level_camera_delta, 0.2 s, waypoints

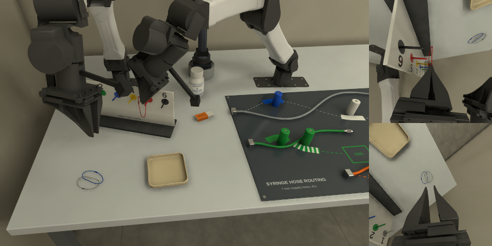R -195 399 412, -8 95 -29, -29 -30 -91, 16. L -107 438 568, -65 75 13, -40 -19 -90, 0. Camera 566, 0 67 74, 100 -1 0

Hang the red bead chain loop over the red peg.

R500500500500500500500 L504496510499500501500
